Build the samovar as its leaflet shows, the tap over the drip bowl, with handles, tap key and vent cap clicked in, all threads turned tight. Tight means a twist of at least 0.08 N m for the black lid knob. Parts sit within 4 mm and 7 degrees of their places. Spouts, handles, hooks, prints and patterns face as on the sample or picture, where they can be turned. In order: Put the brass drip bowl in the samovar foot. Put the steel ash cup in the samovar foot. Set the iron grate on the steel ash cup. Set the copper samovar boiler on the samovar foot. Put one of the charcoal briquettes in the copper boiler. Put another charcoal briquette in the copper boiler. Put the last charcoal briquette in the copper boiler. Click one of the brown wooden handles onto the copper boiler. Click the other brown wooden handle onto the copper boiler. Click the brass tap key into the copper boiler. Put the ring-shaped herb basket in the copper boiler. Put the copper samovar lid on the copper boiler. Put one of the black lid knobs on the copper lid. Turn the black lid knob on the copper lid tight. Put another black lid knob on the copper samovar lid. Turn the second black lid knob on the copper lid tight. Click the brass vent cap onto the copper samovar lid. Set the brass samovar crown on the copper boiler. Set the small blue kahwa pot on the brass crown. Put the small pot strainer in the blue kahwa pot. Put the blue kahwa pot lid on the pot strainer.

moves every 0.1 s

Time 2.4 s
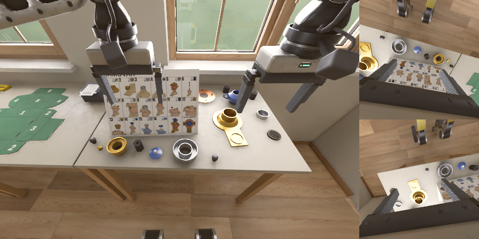C546 R548553309500600500400500499110e611509280 L471554318500600500400500498110e403512294 E499546

B530501557
L499500500 B534502565
R499500501 B536503571
B537503575
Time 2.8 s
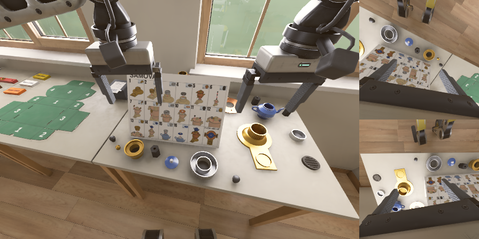C546 R548553309500600500400500499110e610509282 L471554318500600500400500498110e402512293 E499546

R499500500 L499500500 B537502575
B536502572
B533502567
B530502559
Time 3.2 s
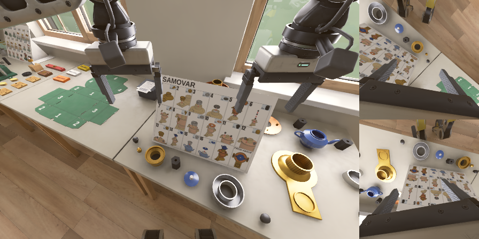C546 R548553309500600500400500499110e610509281 L471554318500600500400500498110e403512293 E499546

B525501549
R501500499 B519501537
L501500499 B511501524
L501500499 B505500510
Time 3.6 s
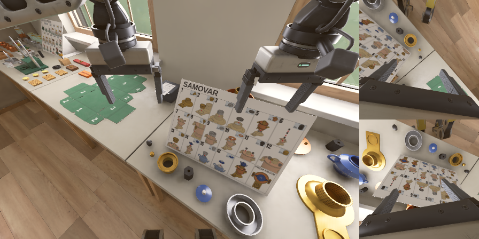C546 R548553309500600500400500499110e611509277 L471554318500600500400500498110e404512293 E499546

R501499498
L502499500
hold
hold
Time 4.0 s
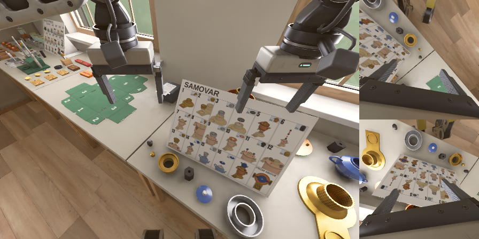C546 R548553309500600500400500499110e612509276 L472554318500600500400500498110e405512294 E499546

hold
hold
E494500
E475499
E444498
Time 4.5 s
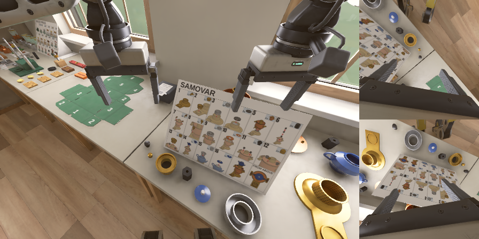C546 R546553310500600500400500496110e610509280 L469554317500600500400500495110e403512291 E497546

E410496
E381495
E362494
E355494
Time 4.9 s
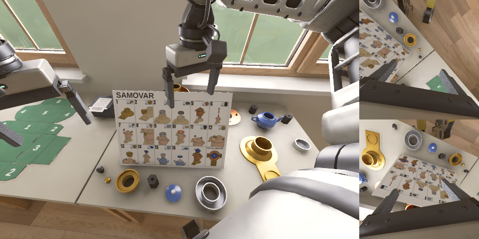C545 R507553322500600500412500453110e578509323 L434554296500600500412500452110e386513244 E472545

E360494
E378495
E407496
E443497
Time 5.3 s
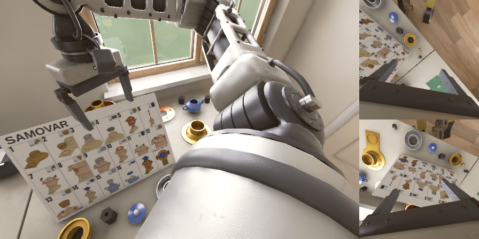C543 R455554311500600500453500412110e514510351 L409555249500600500453500412110e398513179 E438544

hold
hold
hold
hold
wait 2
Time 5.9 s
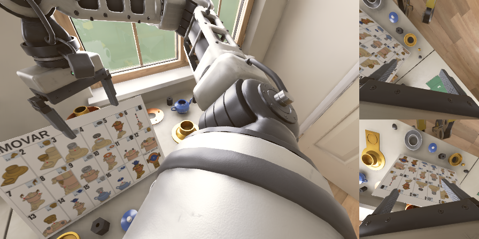C543 R450554308500600500458500409110e506510352 L408555243500600500459500409110e401513173 E434543

R496500501500501500500
R489501502500503500500
R480503504500506500500
R470504505500508500500
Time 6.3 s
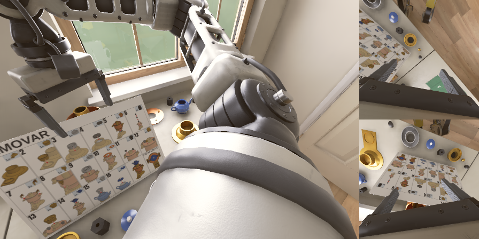C543 R443555310500600500453500412110e503510351 L408555243500600500459500409110e401513173 E434543

R460505507500511500500
R451505509500513500500
R445506510500515500500e462497483
R443507510500515501500e460497479
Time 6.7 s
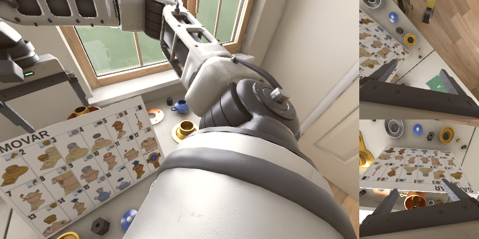C543 R422557314501600500436500423110e488509346 L408555243500600500459500409110e401513173 E434543

R443507510501515501500
R445509510501515501500
R451517509500514501500
R458525507500512501500
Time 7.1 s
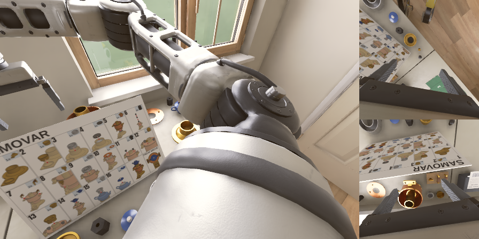C543 R400563318501600500421500439110e471512335 L408555243500600500459500409110e401513173 E434543

R468531506500509501500
R476533505500506501500
R482530504501504500500
R486524502501503500500
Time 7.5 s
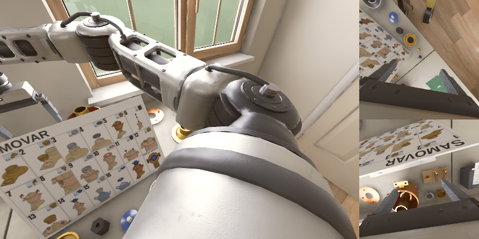C543 R390576319501600500416501446110e462519327 L408555243500600500459500409110e401513173 E434543

R491516501500502501500
R495509501500502501500
R498504501
hold
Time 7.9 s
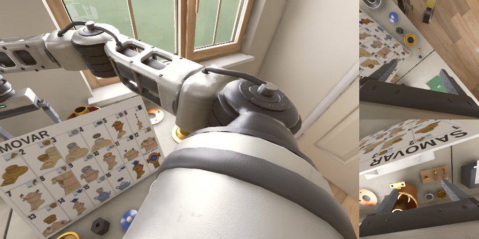C543 R388580320500600500415500448110e460522325 L408555243500600500459500409110e401513173 E434543

hold
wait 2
R503498504500501500500
R506497509500502500500
R512494517500504500500
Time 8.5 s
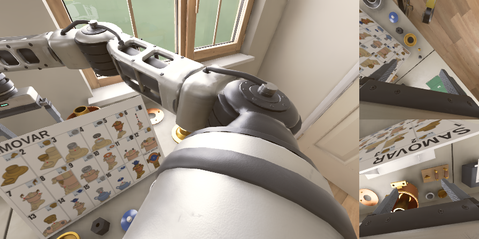C543 R389579322500600500414500449110e461522327 L408555243500600500459500409110e401513173 E434543

R517492525500507500500
R524491536500509500500
R529492543500511500500
R533494547500512500500e533493527
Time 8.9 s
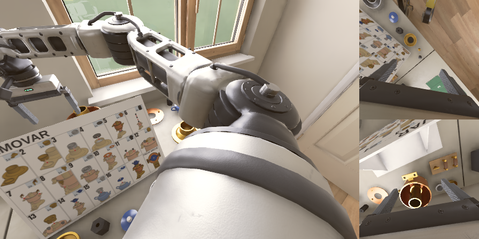C543 R397576334500600500409500458110e471520337 L408555243500600500459500409110e401513173 E434543

R534497549500513500500
R533501549499513500500
R532505547500512499500
R529508542500511499500
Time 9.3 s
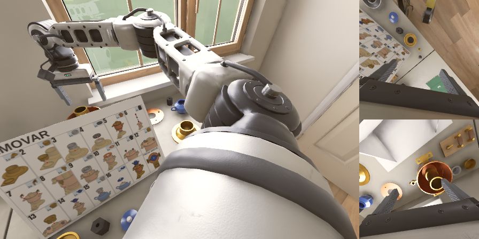C543 R413576357500600500402500479110e485520347 L408555243500600500459500409110e401513173 E434543

R525509536500510500500
R520509530500508500500
R516508523500506500500
R510506515
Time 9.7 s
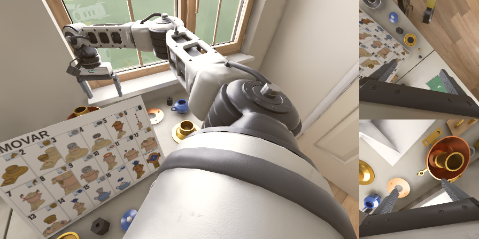C543 R422579370500600499400500491110e492522350 L408555243500600500459500409110e401513173 E434543

R506503509501502500500
hold
hold
R500500500
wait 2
